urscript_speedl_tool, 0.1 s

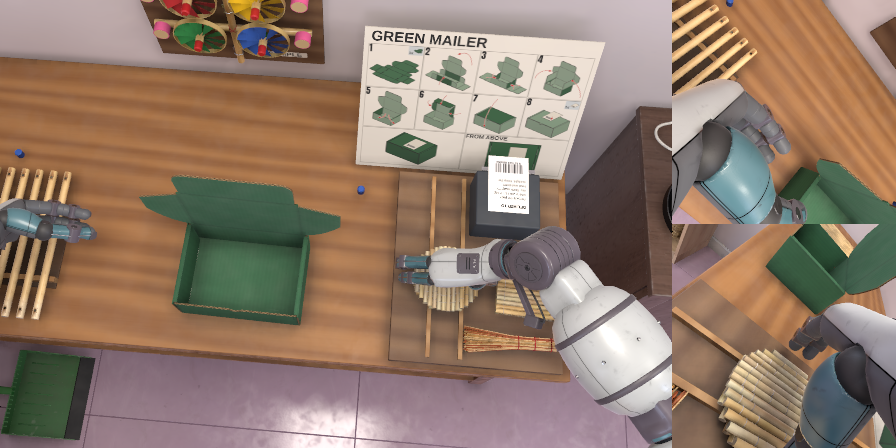R 202 1225 316, 1 99 17, -100 0 9, 119, tips 21 -24 146, 30 140 148, 6 140 149. L -424 1047 358, 87 48 8, 44 -71 -55, 55, tips 21 -20 153, 30 -96 155, 6 -96 154. Base. Camera 2100, 0 95 32, 100 0 0

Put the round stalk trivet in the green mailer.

speedl(in_tool([0.000, 0.000, 0.000, 0.00, 0.00, 0.00]), a=5) # right
rq_move(0) # right
set_thumb([0.000, 0.000, 0.000]) # right
set_index([0.000, 0.000, 0.000]) # right
set_middle([0.000, 0.004, -0.017]) # right
speedl(in_tool([0.000, 0.000, 0.000, 0.00, 0.00, 0.00]), a=5) # left
rq_move(138) # left
set_thumb([0.000, 0.000, 0.000]) # left
set_index([0.000, 0.000, 0.000]) # left
set_middle([0.000, 0.000, 0.000]) # left
set_base([0.000, 0.000, 0.00])
